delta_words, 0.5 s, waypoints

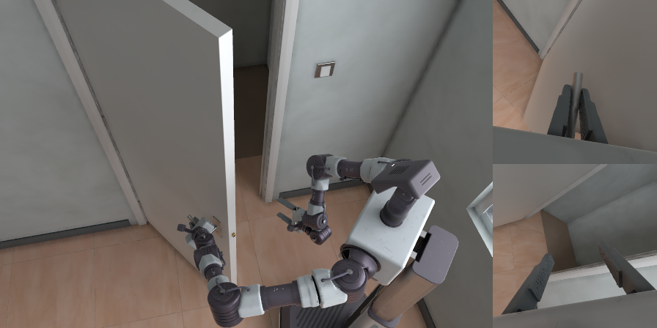R 173 1688 872, -70 25 67, -3 -95 32, 81. L -191 1545 735, -30 62 73, 64 -43 63, 16. Camera 2555, 1 84 55, 100 -1 0

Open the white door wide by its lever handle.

R right 0 tipaway 0 L left 98 down 1 near 73 tipaway 2 cw 8 tipleft 2 close 16
